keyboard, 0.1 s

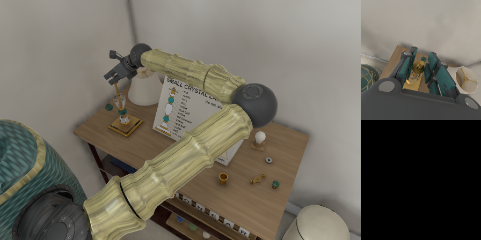R -311 636 907, -68 64 35, 46 0 89, 28. Base. Camera 943, -2 71 70, 100 3 0

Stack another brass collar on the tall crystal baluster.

> f16 x10
